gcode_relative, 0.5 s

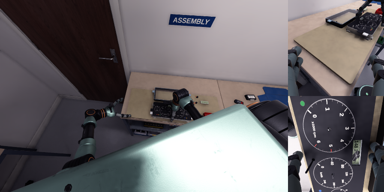R 346 -336 40, 0 0 -100, 89 -46 0, 126, tips 0 -75 146, 12 74 147, -12 74 147. L 478 -5 78, 15 -89 -42, -99 -16 0, 126, tips 0 75 145, 12 -74 147, -12 -74 147. Base. Head -20 60. Camera 115 -24 828, 47 -17 -87, -34 -94 0

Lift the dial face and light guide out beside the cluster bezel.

T1 G91 G1 X0.0 Y0.0 Z0.0 A0.0 B0.0 C0.0 S103.4
T1 M100 (thumb) 0.0 9.1 2.7
T1 M100 (index) 0.0 -8.3 2.2
T1 M100 (middle) 0.0 -7.6 2.2
